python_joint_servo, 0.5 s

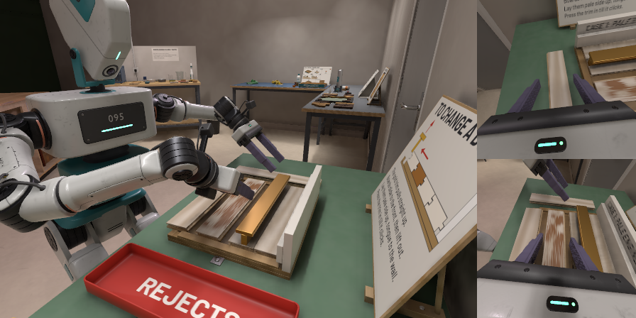R joints 76 15 -59 65 -73 77 -55, 544 77 47, -12 78 -62, 99 15 0, 69. L joints 55 68 -46 131 -136 87 65, 520 329 39, 72 15 -67, 21 -98 0, 86. Torso joints 205. Base. Camera 911 -398 368, -56 74 -36, 80 60 -1
right.servo_j([1.322, 0.257, -1.033, 1.126, -1.273, 1.339, -0.952])
right.gripper.move(0.069)
left.servo_j([0.960, 1.188, -0.801, 2.292, -2.380, 1.518, 1.128])
left.gripper.move(0.086)
torso.move(0.205)
base.move(0.000, 0.000, 0.000)

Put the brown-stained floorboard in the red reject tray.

right.servo_j([1.326, 0.223, -1.024, 1.044, -1.244, 1.389, -1.049])
left.servo_j([0.959, 1.188, -0.800, 2.291, -2.379, 1.517, 1.128])
